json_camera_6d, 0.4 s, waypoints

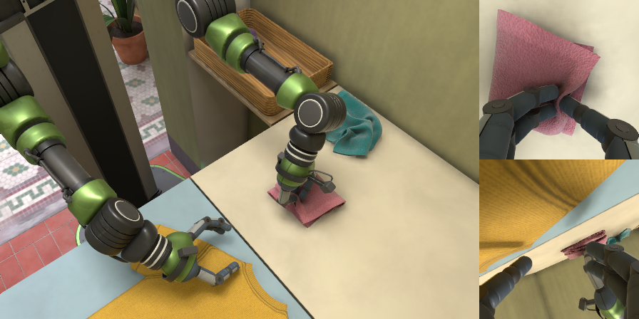R -26 179 783, 74 1 67, -28 -90 32, 60, tips 0 -39 146, 12 38 147, -12 38 147. L 126 80 866, 12 53 84, -67 66 -33, 1, tips 0 9 143, 12 -9 145, -12 -9 145. Base. Camera 776, 0 -61 -79
{"right": {"position": [-0.026, 0.179, 0.783], "rotation": [-0.605, 0.428, 0.672, -0.282, -0.904, 0.322], "gripper": 0.060, "thumb": [0.000, -0.039, 0.146], "index": [0.012, 0.038, 0.147], "middle": [-0.012, 0.038, 0.147]}, "left": {"position": [0.126, 0.080, 0.866], "rotation": [0.730, 0.525, -0.437, -0.673, 0.665, -0.325], "gripper": 0.001, "thumb": [0.000, 0.009, 0.143], "index": [0.012, -0.009, 0.145], "middle": [-0.012, -0.009, 0.145]}, "base": [0.000, 0.000, 0.000]}

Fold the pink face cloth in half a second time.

{"right": {"position": [-0.026, 0.179, 0.783], "rotation": [-0.605, 0.428, 0.672, -0.282, -0.904, 0.322], "gripper": 0.061, "thumb": [0.000, -0.040, 0.146], "index": [0.012, 0.038, 0.147], "middle": [-0.012, 0.038, 0.147]}, "left": {"position": [0.120, 0.081, 0.866], "rotation": [0.760, 0.506, -0.408, -0.648, 0.639, -0.415], "gripper": 0.000, "thumb": [0.000, 0.003, 0.141], "index": [0.012, -0.004, 0.143], "middle": [-0.012, -0.003, 0.143]}, "base": [0.000, 0.000, 0.000]}
